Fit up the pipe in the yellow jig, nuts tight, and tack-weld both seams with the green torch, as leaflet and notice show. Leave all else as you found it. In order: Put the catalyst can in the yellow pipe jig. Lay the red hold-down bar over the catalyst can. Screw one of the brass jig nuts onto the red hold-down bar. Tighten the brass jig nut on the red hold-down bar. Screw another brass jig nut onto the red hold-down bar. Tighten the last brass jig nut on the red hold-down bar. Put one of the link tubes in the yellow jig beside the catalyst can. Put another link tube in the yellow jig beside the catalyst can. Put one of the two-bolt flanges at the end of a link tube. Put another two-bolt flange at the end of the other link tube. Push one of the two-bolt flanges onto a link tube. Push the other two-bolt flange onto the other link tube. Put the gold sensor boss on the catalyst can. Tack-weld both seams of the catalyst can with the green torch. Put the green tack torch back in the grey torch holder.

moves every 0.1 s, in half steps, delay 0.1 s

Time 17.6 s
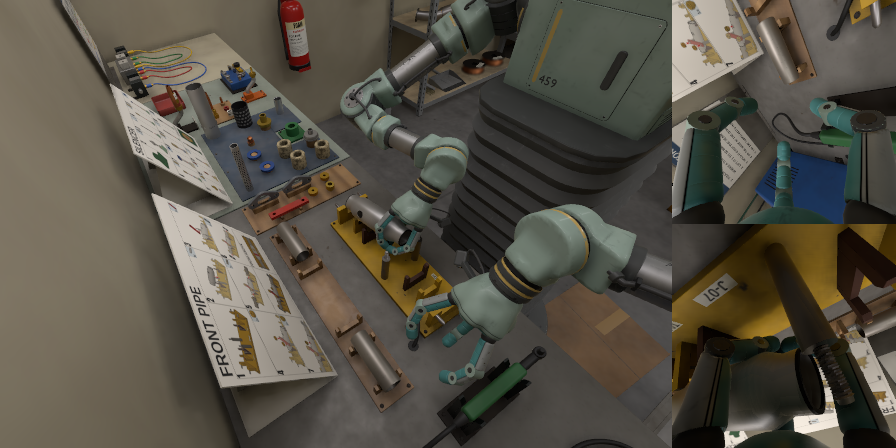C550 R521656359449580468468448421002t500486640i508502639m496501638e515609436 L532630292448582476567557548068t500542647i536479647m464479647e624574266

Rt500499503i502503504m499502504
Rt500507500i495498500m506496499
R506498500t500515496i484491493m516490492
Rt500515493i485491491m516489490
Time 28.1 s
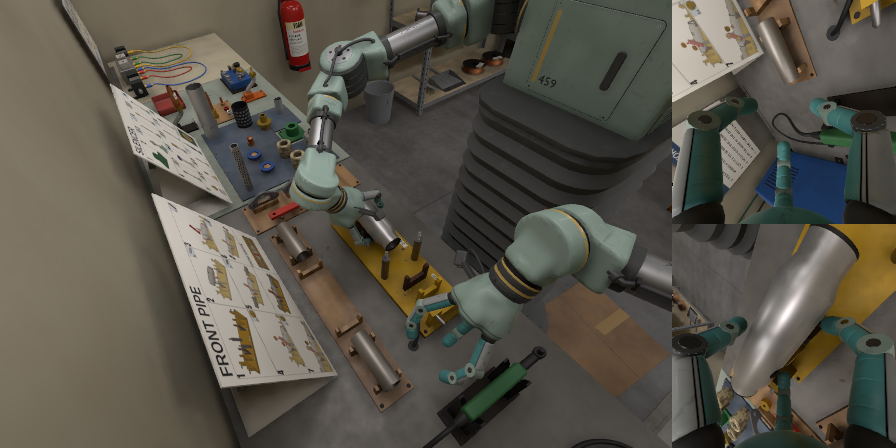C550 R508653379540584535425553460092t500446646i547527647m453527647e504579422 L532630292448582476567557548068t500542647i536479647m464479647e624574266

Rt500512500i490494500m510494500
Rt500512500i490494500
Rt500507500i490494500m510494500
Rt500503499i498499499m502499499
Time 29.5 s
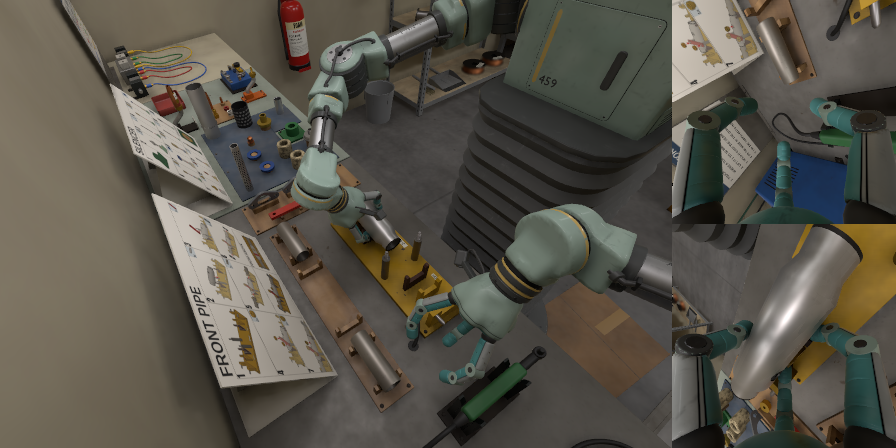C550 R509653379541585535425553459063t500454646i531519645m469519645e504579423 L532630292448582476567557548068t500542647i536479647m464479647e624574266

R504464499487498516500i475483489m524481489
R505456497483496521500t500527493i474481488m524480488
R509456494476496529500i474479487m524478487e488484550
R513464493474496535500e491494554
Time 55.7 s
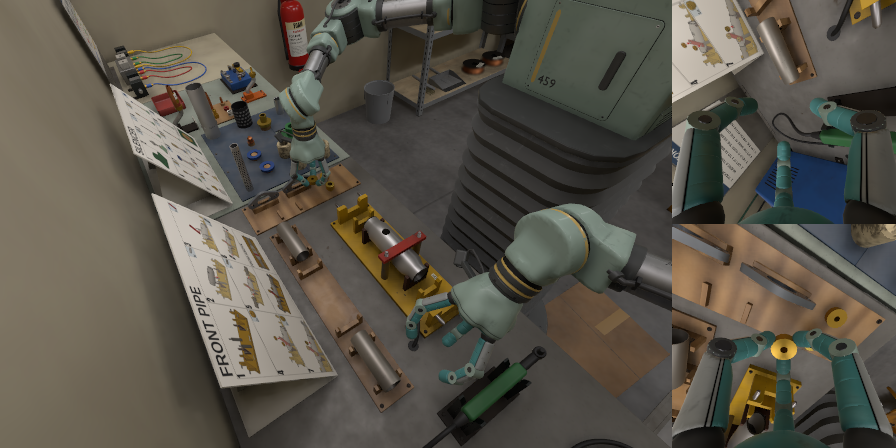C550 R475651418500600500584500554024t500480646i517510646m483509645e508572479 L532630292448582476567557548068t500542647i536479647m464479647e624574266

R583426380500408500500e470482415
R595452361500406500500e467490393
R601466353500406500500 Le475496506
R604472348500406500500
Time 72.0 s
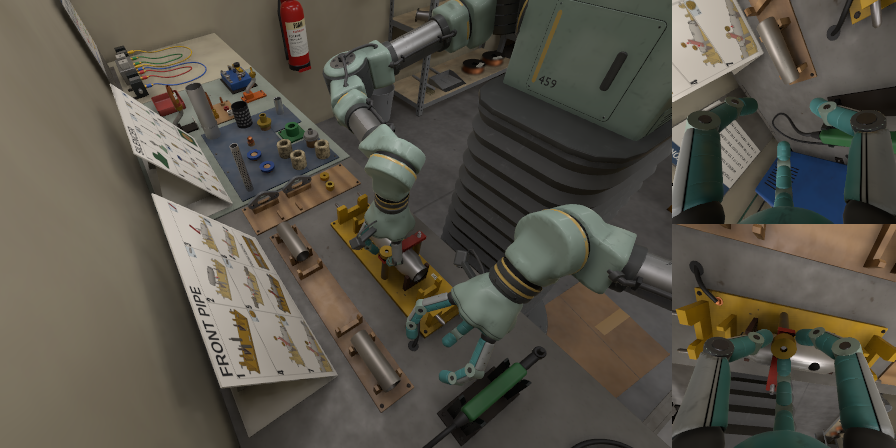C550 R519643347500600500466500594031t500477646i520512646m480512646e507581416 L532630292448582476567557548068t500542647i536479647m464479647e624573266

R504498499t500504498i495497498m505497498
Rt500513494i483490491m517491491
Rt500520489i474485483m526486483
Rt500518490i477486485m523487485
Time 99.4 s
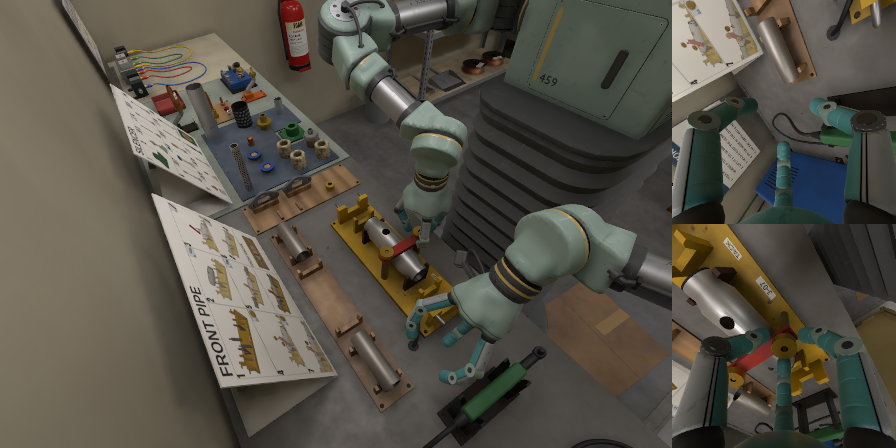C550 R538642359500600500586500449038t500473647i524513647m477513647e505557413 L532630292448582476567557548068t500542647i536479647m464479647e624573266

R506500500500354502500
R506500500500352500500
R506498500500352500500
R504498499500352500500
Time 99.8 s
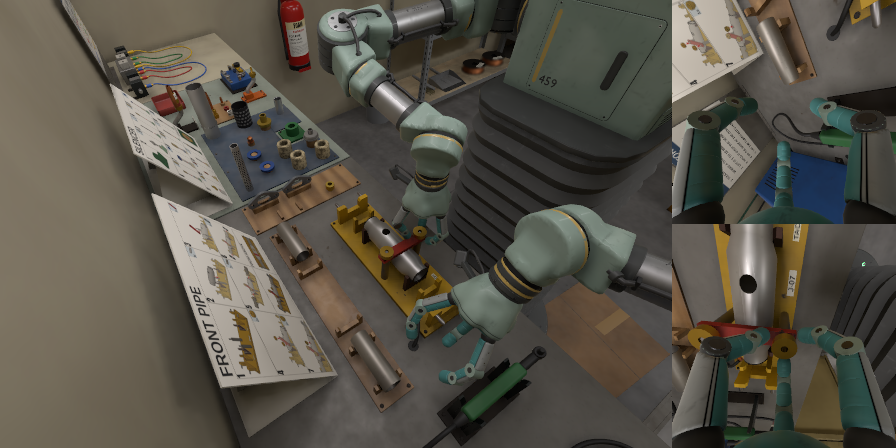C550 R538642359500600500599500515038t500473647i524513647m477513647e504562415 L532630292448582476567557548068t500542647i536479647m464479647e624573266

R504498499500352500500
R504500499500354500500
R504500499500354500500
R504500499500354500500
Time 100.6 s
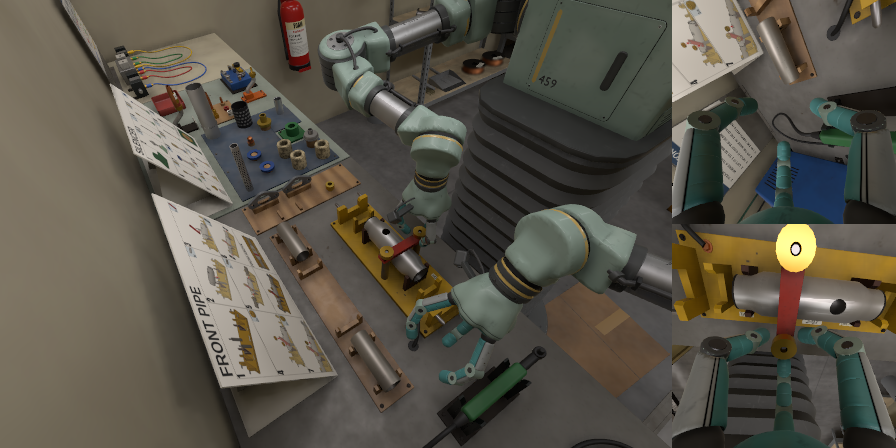C550 R538642359500600500477500597037t500474647i523513647m477513647e505572417 L532630292448582476567557548068t500542647i536479647m464479647e624573266

R504498499500396500500t500504500i495498500m504497500
Rt500506498i493496497m507496497
Rt500512495i486492493m514492493
Rt500514493i485490491m517492491
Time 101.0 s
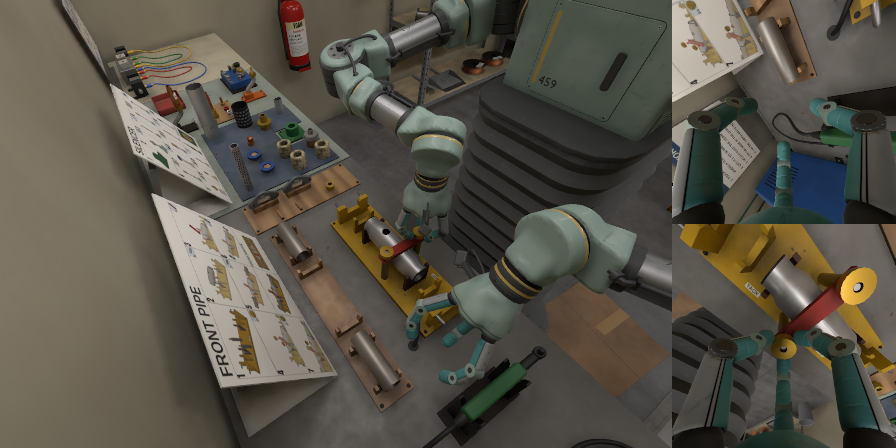C550 R538642359500600500425500566027t500479647i518511647m481510647e505576418 L532630292448582476567557548068t500542647i536479647m464479647e624573266

Rt500511494i488492493m514494493
Rt500510495i489492494m513494494
R504498501500506500500
R504498501500542500500t500512495i487491493m515493493
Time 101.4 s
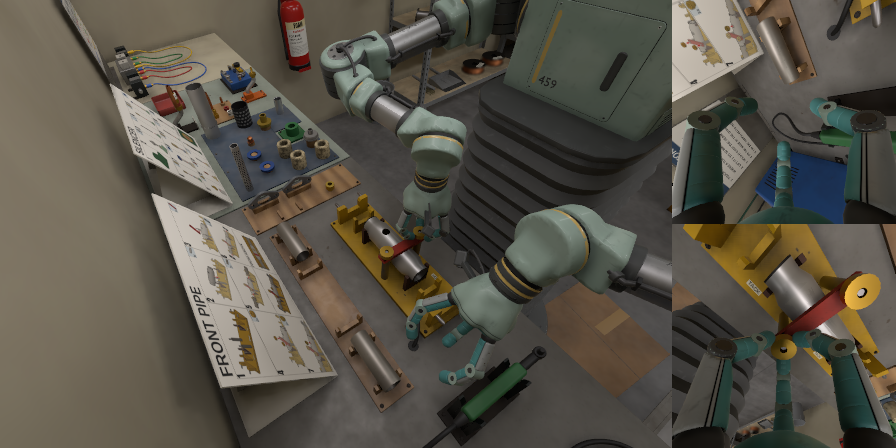C550 R538643359500600500423500563024t500480646i517510646m482510646e505576418 L532630291448582476567557548068t500542647i536479647m464479647e624573266

R504498501500584500500t500513494i486490492m516492492
R504498499500620500500t500509496i490494495m511495495
R504498499500638500500m510495495e496484507
R504498499500644500500
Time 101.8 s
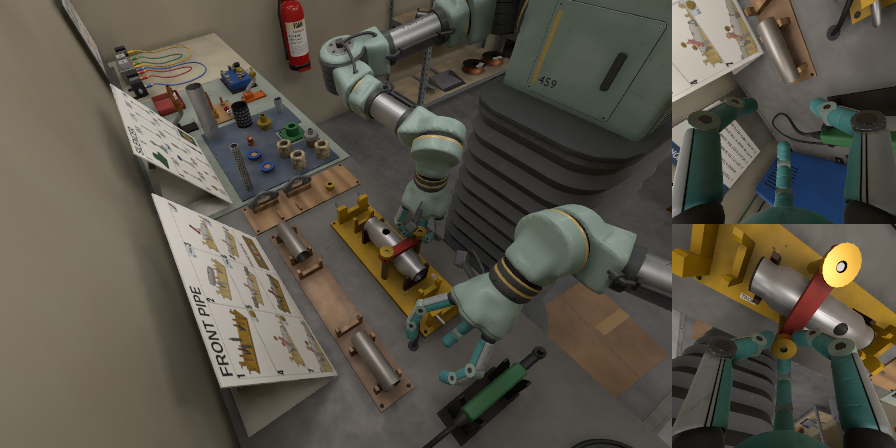C550 R538643359500600500455500589025t500480646i518509646m483510646e505574418 L532630292448582476567557548068t500542647i536479647m464479647e623573266

R504498499500646500500t500510496m511494495
R504498499500648502500t500512495i486493493m513492493
R504498499500648502500t500513494i485491492m515491492
R504498499500648500500t500514494i484491492
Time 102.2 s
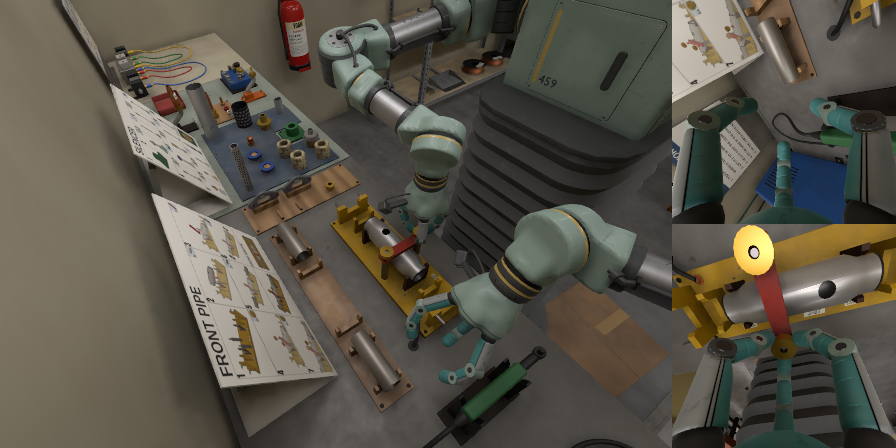C550 R538643359500600500530500595024t500480646i517510646m482510646e504570417 L532630292448582476567557548068t500542647i536479647m464479647e623573266

R504498499500648500500t500513494
R504498499500648500500
R504498499500648500500
R504498499500648500500
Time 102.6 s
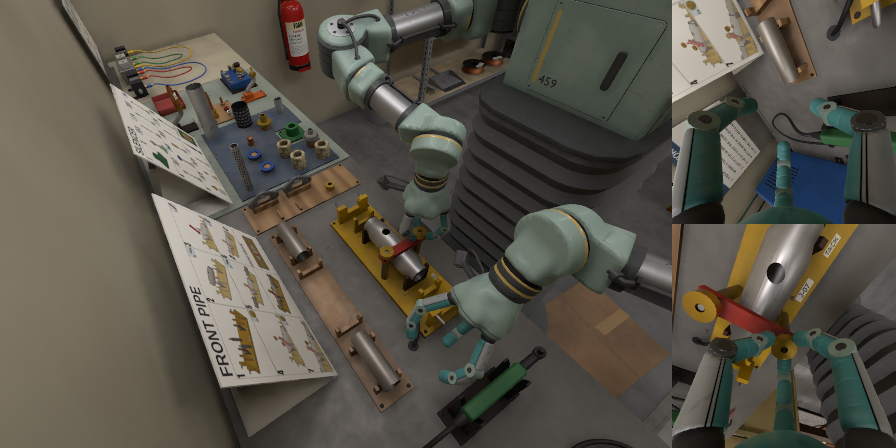C550 R538643359500600500584500555024t500480646i517510646m482511646e504564416 L532630292448582476567557548068t500542647i536479647m464479647e623573266

R506498499500646500500
R506498499500646502500e499482502
R504498499500646502500
R504498499500648500500
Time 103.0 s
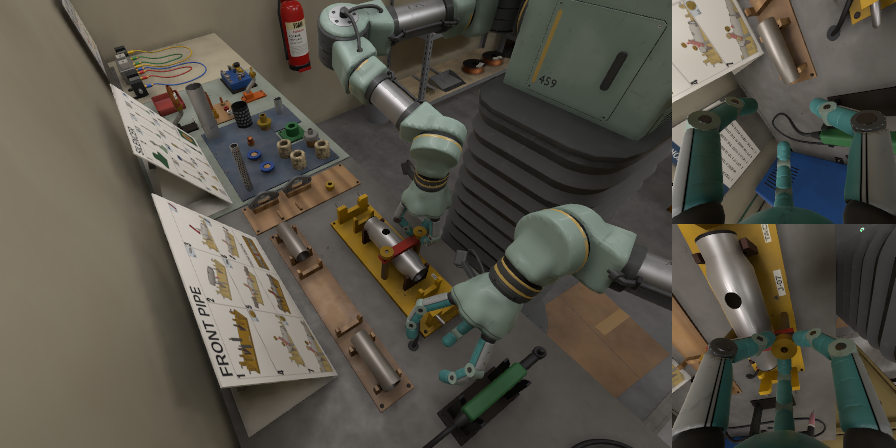C550 R538643360500600500596500471024t500480646i517510646m483511646e505559414 L532630292448582476567557548068t500542647i536479647m464479647e624573266

R504498499500648500500
R504498499500648500500
R504498499500648500500
R504498499500648500500t500512495i485492492m514490493
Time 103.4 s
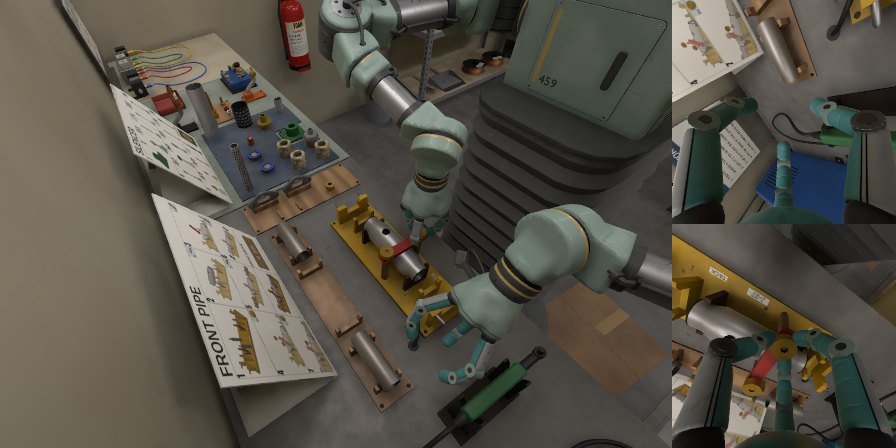C550 R538643360500600500548500412024t500480646i518510646m483511646e506555412 L532630292448582476567557548068t500542647i536479647m464479647e624573266

R504498499500648500500
R504498499500648500500
R504498499500648500500
R504498499500646500500t500512495i486492493m513492493e502482500
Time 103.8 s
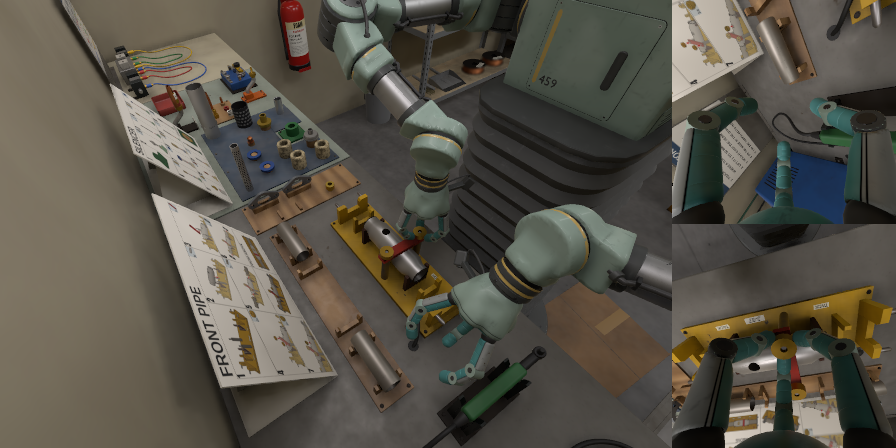C550 R538643359500600500472500404024t500480646i517510646m482510646e507549410 L532630292448582476567557548068t500542647i536479647m464479647e624573266

R504498499500646500500t500511495
R504498499500648500500i487492493
R504498499500648502500t500509496i490494495m510494495
R504498499500648502500t500503499i496498499m503498499
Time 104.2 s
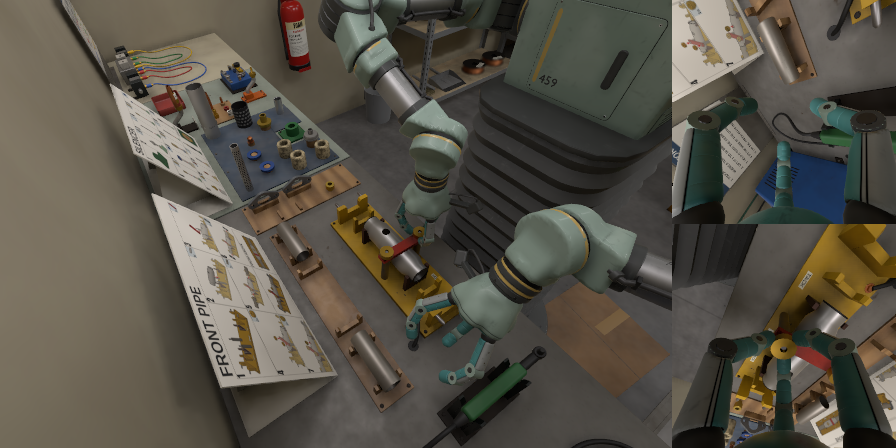C550 R538643359500600500418500443024t500480646i517510646m482510646e508545408 L532630292448582476567557548068t500542647i536479647m464479647e623573266

R504498499500632500500t500499500i500501500m499500500
R504498499500560500500t500498500i502501500m498501500
R504498501500476500500t500497500i503502500m497501500
R504500501500408500500t500496500i504502500m497502500
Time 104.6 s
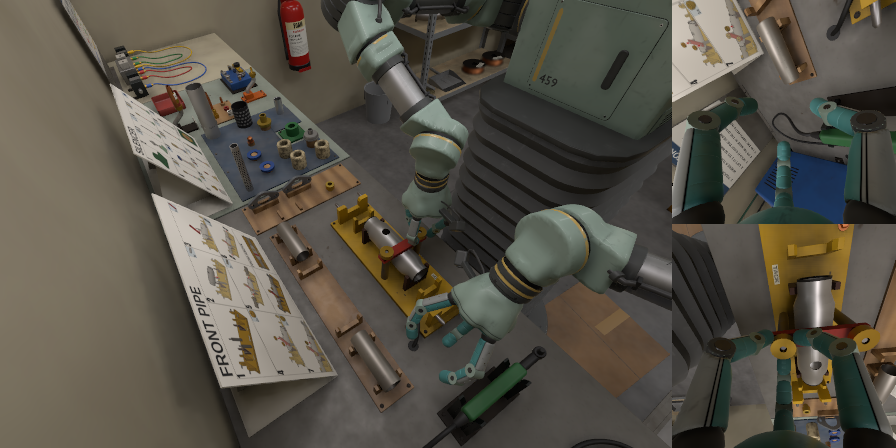C550 R538643359500600500400500507029t500477647i519510646m480511647e511540405 L532630292448582476567557548068t500542647i536479647m464479647e623573266

R504500501500372500500i504503500m497502500e477546533
R504500501500358500500
R504500501500354502500t500499500
R504500501500354502500
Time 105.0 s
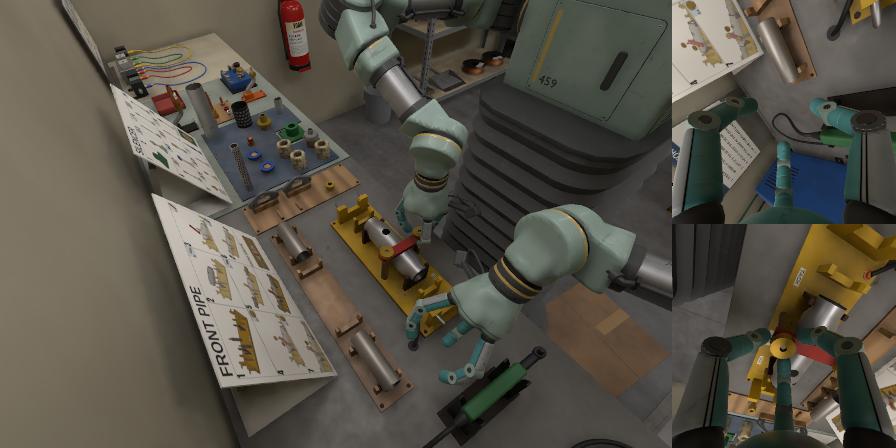C550 R538643359500600500416500446037t500474647i523513646m477513647e509543407 L532630292448582476567557548068t500542647i536479647m464479647e623573266

R506498499500354502500
R506500499500354500500
R504500499500352500500
R504500499500352500500
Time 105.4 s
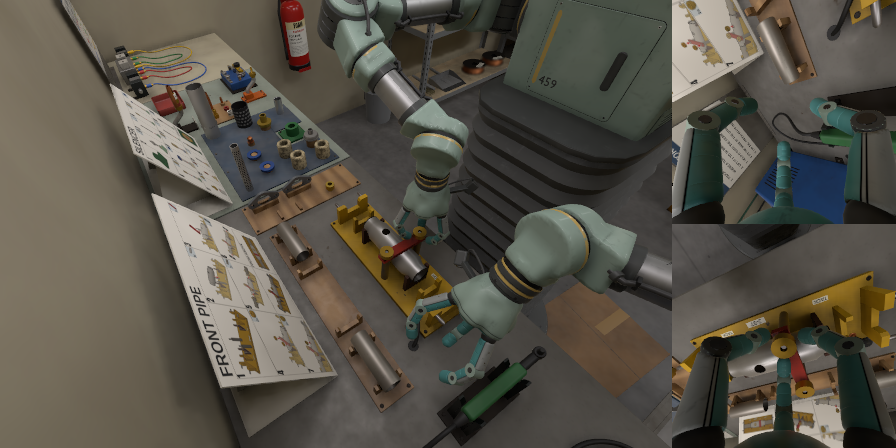C550 R538642359500600500477500403038t500473647i523513646m477513647e507548409 L532630292448582476567557548068t500542647i536479647m464479647e624573266

R504500499500352502500e486546526
R504498499500354502500
R504500501500354502500
R504500501500354500500
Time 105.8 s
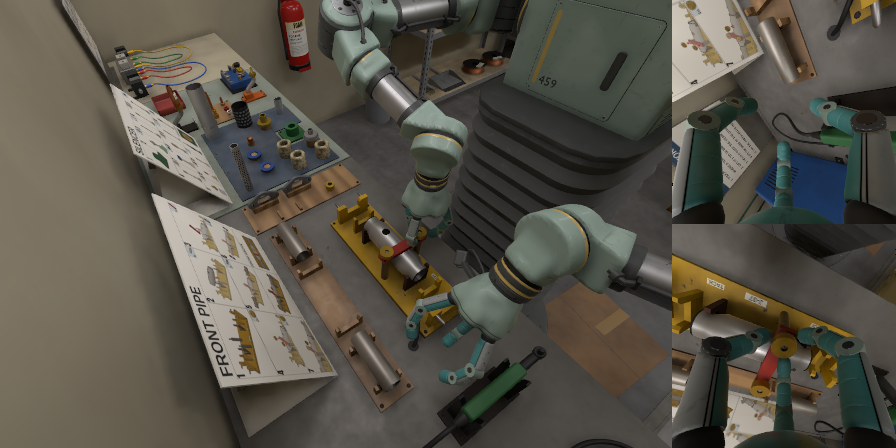C550 R538642359500600499552500415038t500473647i523513646m477513647e506553412 L532630292448582476567557548068t500542647i536479647m464479647e624573266

R506500500500352500500
R504500499500352500500
R504498499500352502500e492544525
R504498499500354502500
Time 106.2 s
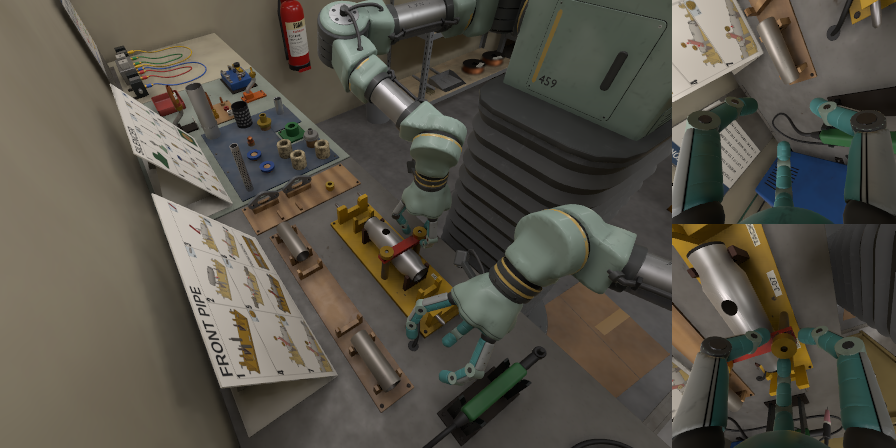C550 R538643359500600499597500476038t500473647i523513646m477513647e505558414 L532630292448582476567557548068t500542647i536479647m464479647e624573266

R506500499500354502500
R506500499500354500500
R504500499500352500500
R504498499500352500500
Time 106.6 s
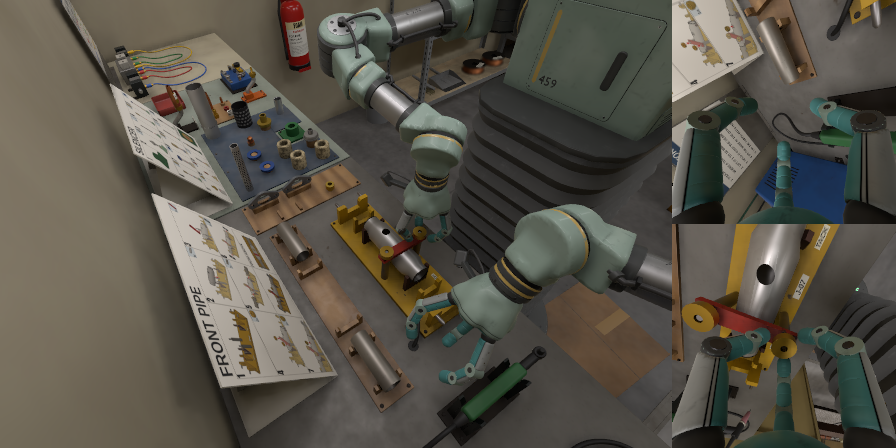C550 R538643359500600500586500551038t500473647i523513646m477513647e504563415 L532630292448582476567557548068t500542647i536479647m464479647e624573266

R504498499500352502500
R504498499500354502500e499548521
R504500501500354502500
R504500501500354500500
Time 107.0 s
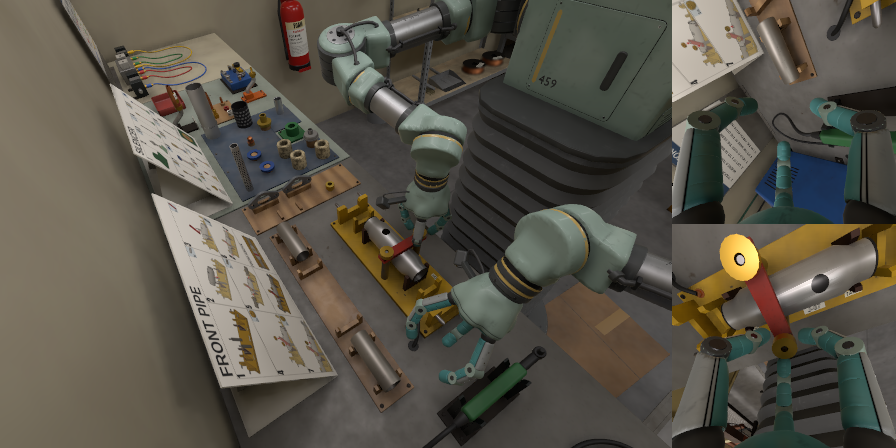C550 R538642359500600500525500597038t500473647i523513646m477513647e504568416 L532630292448582476567557548068t500542647i536479647m464479647e624573266

R504500501500352500500t500505500i497498500m504498500
R504500499500352500500t500506500i496498500
R504498499500360500500t500506500i496498500m504498500
R504500499500396500500t500504500i496498500m504497500
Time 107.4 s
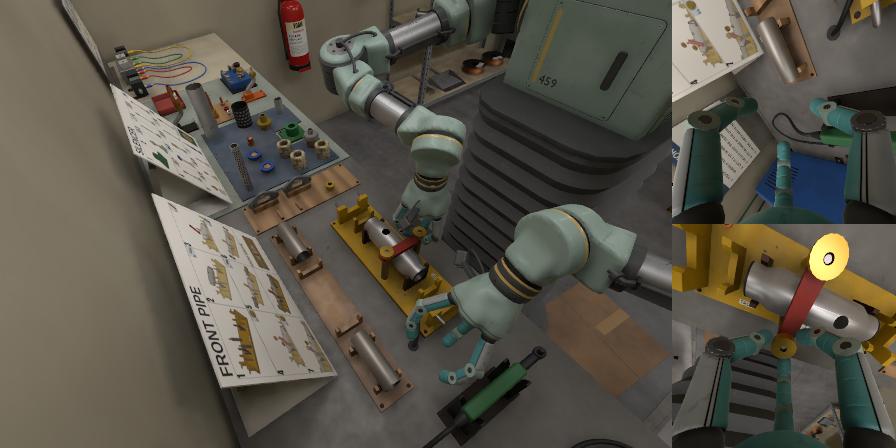C550 R538642359500600500450500587031t500478647i521512646m480512647e505574418 L532630292448582476567557548068t500542647i536479647m464479647e624573266

R504498499500438500500t500502499i499500500m501499500
Rt500506497i495497497m506497497
Rt500510495i489493494m512494494
Rt500513494i487492493m515493492
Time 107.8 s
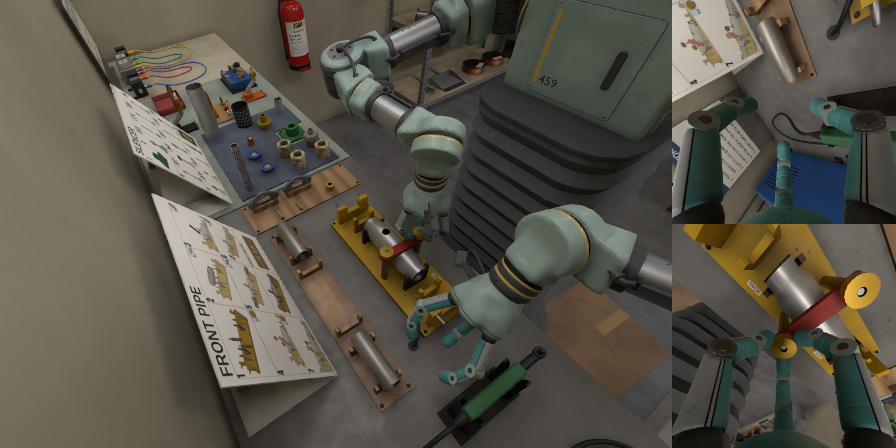C550 R538642359500600500423500564027t500479647i518511646m481510647e505576419 L532630291448582476567557548068t500542647i536479647m464479647e624573266

R504498499t500510496i490494496m511495495
R504498499500508502500t500511495i489494495m512494494
R504498499500546502500
R504498499500592500500
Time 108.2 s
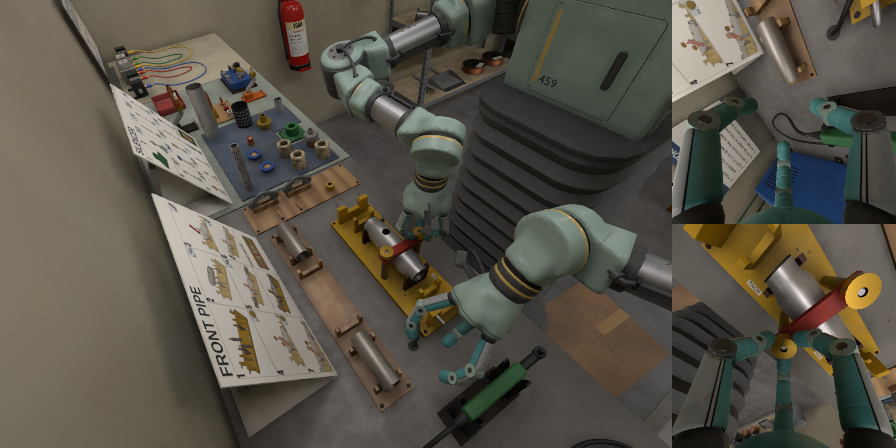C550 R538643359500600500424500564024t500480646i517510645m482510646e505577419 L532630292448582476567557548068t500542647i536479647m464479647e623573266

R504498499500628500500i488494494m513493493
R504498499500648500500i489494495m512493494
R504498499500654500500i488494494m511492494
R504498499500656500500t500512495i486493493m513491493e495478505
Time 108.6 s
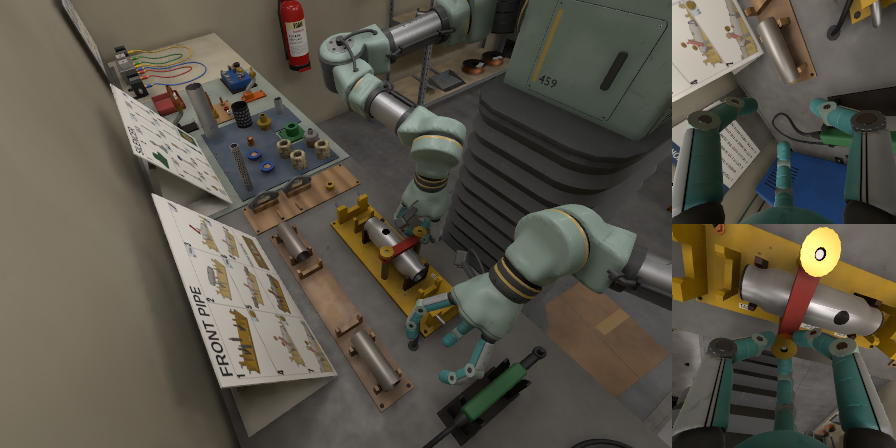C550 R538643359500600500467500594024t500480646i518510645m483511646e505573418 L532630292448582476567557548068t500542647i536479647m464479647e623573266

R504498499500658500500t500514494i484493492m515490492
R504498499500658500500t500515493i482491490m517489490
R504498499500658500500
R504498501500658500500
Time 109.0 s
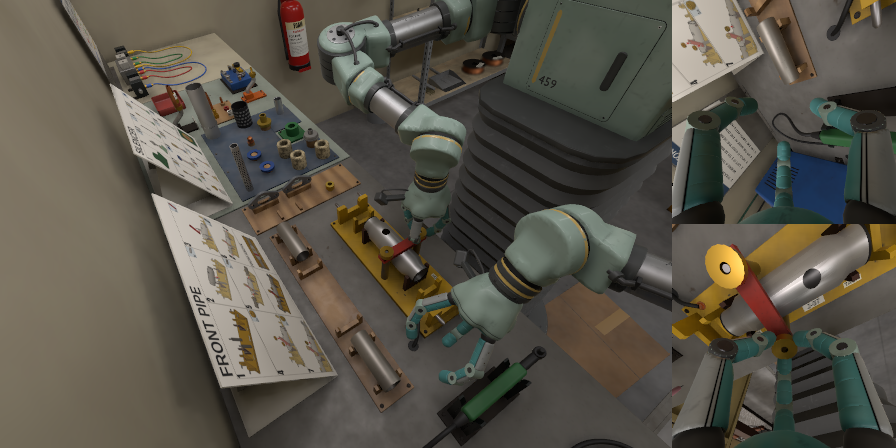C550 R538643359500600500556500583024t500481646i517510645m483511646e504568417 L532630292448582476567557548068t500542647i536479647m464479647e623573266

R504498501500658500500i483491491
R504498499500658500500
R506498499500658500500
R506498499500658500500e500480500
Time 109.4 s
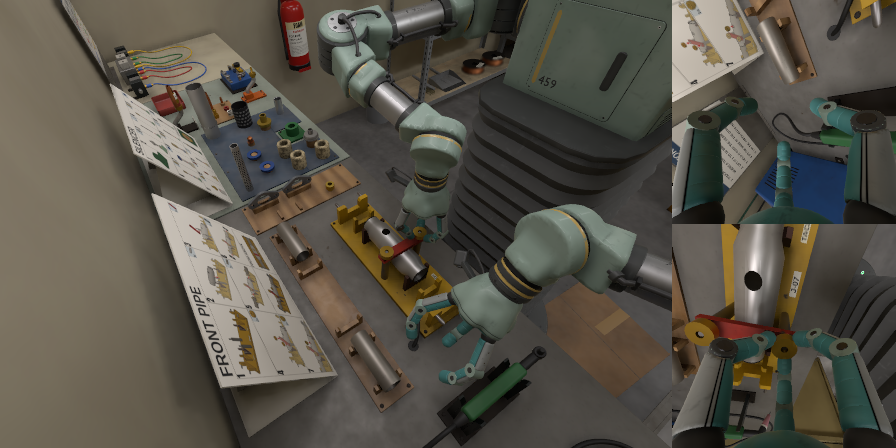C550 R538643359500600499599500514024t500481646i517510645m483511645e504562415 L532630292448582476567557548068t500542647i536479647m464479647e624573266

R506496499500658500500
R504498499500658500500t500514494i483492491m516489491
R504498499500658500500
R504498499500658500500
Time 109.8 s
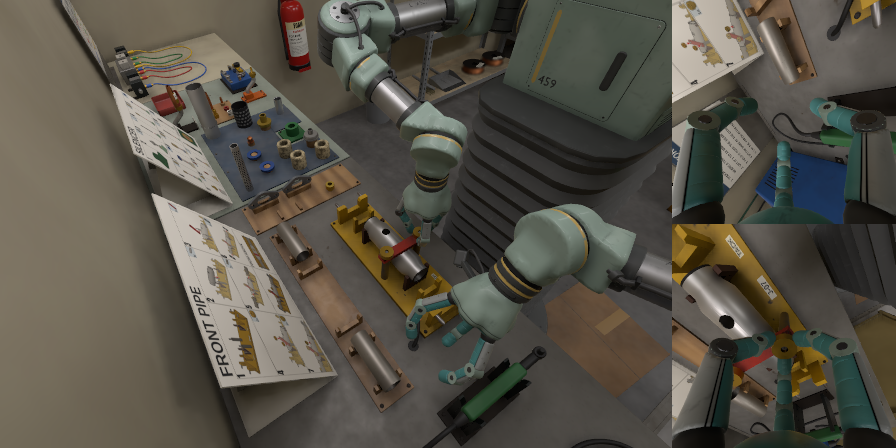C550 R538643360500600500577500436024t500481646i518510645m483511645e505557413 L532630292448582476567557548068t500542647i536479647m464479647e624573266

R504498499500658500500
R504498499500658500500t500513494i483493492m515489492
R504498499500658500500
R504498499500658500500e502482500
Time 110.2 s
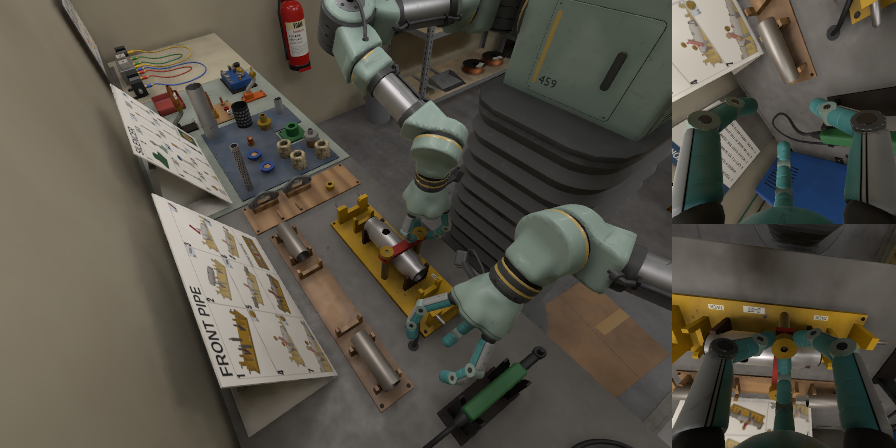C550 R538643360500600500504500400024t500481646i517510645m483510646e506551411 L532630292448582476567557548068t500542647i536479647m464479647e624573266

R504498499500658500500i484493492m514489492
R504498499500658500500i485494492m514490492
R504498499500658500500t500512494i485494493
R504498499500658500500t500509496i489495495m511493494
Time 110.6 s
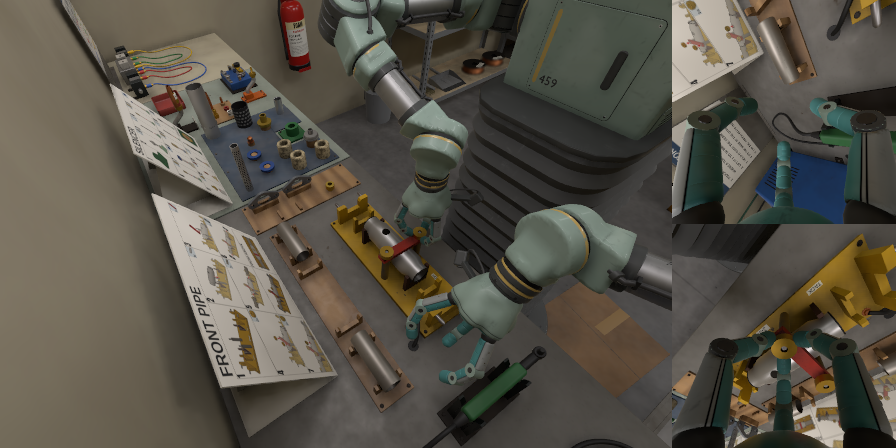C550 R538643360500600500436500423024t500481646i517510645m483510646e508547408 L532630292448582476567557548068t500542647i536479647m464479647e624573266

R504498499500658500500t500503499i496498499m504497499
R504498499500642502500t500499500i501500500m499500500
R504498499500566502500t500498500i502501500m498501500
R504498499500478502500t500497500i503502500m497501500
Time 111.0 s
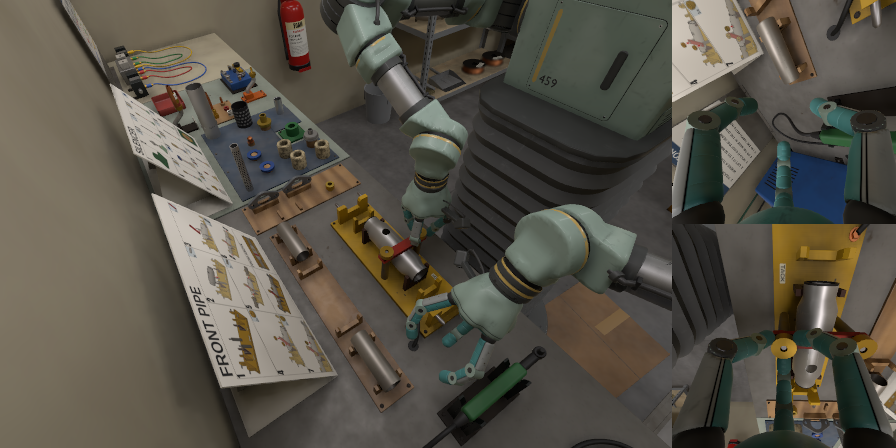C550 R538643359500600500400500502027t500479647i519510646m481511646e510541406 L532630292448582476567557548068t500542647i536479647m464479647e624573266

R504498501500406500500t500497500i503503500m497502500
R504500501500368500500i502502500
R504500501500354500500t500497500e476552535
R504500501500350500500i501501501m499501500
